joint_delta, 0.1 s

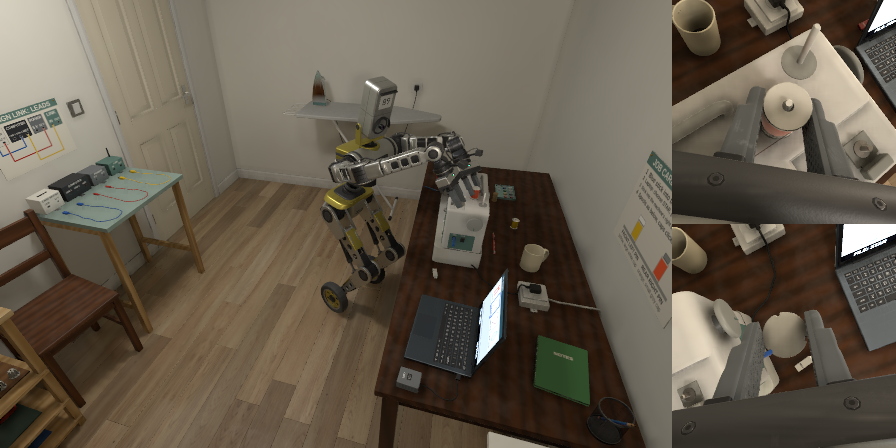R joints 116 26 -88 50 -88 81 13, 655 -210 375, 56 13 -82, 23 -97 0, 32. L joints 103 12 -76 72 -114 77 44, 618 -11 322, 68 -20 -71, -29 -96 0, 30. Torso joints 287. Base. Camera 1174 -1342 1090, -59 57 -57, 71 71 -3

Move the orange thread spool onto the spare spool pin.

R500501500502500500501468 L512494506485509508490470 B500500500
